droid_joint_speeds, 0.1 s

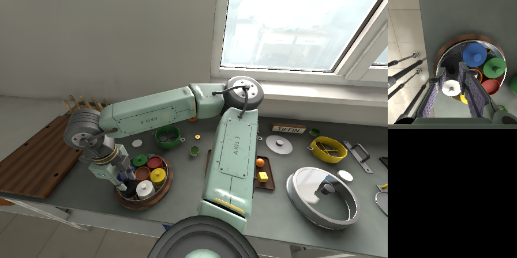R joints 15 106 -80 133 -71 86 28, 424 274 87, 0 0 -100, 100 1 0, 28. Torso joints 619. Base. Camera 237 12 552, 70 10 -70, 14 -99 0

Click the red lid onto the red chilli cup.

[0.23, -0.01, 0.12, -0.28, 0.08, 0.19, -0.45, 0.77, 0.000, 0.000, 0.000, 0.00]
